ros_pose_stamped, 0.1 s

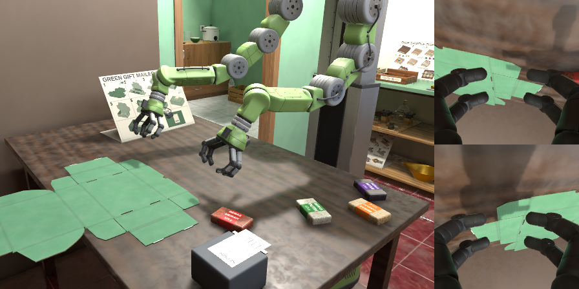R 732 -185 83, 48 30 -83, -22 95 21, 47, tips 18 -32 131, 18 31 131, -18 31 131, -18 -32 131. L 643 202 85, 56 -4 -83, -22 96 -20, 47, tips 18 31 130, 18 -32 130, -18 -32 130, -18 32 130. Base. Camera 1132 1076 544, -47 -81 -35, -87 49 2
right_pose: {position: {x: 0.7320, y: -0.1852, z: 0.0828}, orientation: {x: -0.080, y: 0.952, z: 0.133, w: 0.263}}
right_gripper: {position: 0.0473}
right_thumb: {thumb_x: 0.0184, thumb_y: -0.0319, thumb_z: 0.1309}
right_index: {index_x: 0.0184, index_y: 0.0314, index_z: 0.1309}
right_middle: {middle_x: -0.0184, middle_y: 0.0314, middle_z: 0.1308}
right_ring: {ring_x: -0.0184, ring_y: -0.0317, ring_z: 0.1308}
left_pose: {position: {x: 0.6430, y: 0.2015, z: 0.0849}, orientation: {x: -0.135, y: 0.946, z: -0.064, w: 0.286}}
left_gripper: {position: 0.0474}
left_thumb: {thumb_x: 0.0184, thumb_y: 0.0314, thumb_z: 0.1305}
left_index: {index_x: 0.0184, index_y: -0.0320, index_z: 0.1304}
left_middle: {middle_x: -0.0184, middle_y: -0.0320, middle_z: 0.1304}
left_ring: {ring_x: -0.0184, ring_y: 0.0317, ring_z: 0.1304}
base: {forward: 0.0000, left: 0.0000, turn_left: 0.000}

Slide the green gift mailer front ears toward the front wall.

right_pose: {position: {x: 0.7362, y: -0.1806, z: 0.0799}, orientation: {x: -0.081, y: 0.953, z: 0.132, w: 0.260}}
right_gripper: {position: 0.0474}
right_thumb: {thumb_x: 0.0184, thumb_y: -0.0326, thumb_z: 0.1314}
right_index: {index_x: 0.0184, index_y: 0.0307, index_z: 0.1308}
right_middle: {middle_x: -0.0184, middle_y: 0.0308, middle_z: 0.1308}
right_ring: {ring_x: -0.0184, ring_y: -0.0321, ring_z: 0.1306}
left_pose: {position: {x: 0.6472, y: 0.2058, z: 0.0803}, orientation: {x: -0.136, y: 0.947, z: -0.065, w: 0.284}}
left_gripper: {position: 0.0475}
left_thumb: {thumb_x: 0.0184, thumb_y: 0.0316, thumb_z: 0.1308}
left_index: {index_x: 0.0184, index_y: -0.0320, index_z: 0.1303}
left_middle: {middle_x: -0.0184, middle_y: -0.0321, middle_z: 0.1303}
left_ring: {ring_x: -0.0184, ring_y: 0.0321, ring_z: 0.1303}
base: {forward: 0.0334, left: 0.0191, turn_left: -0.017}
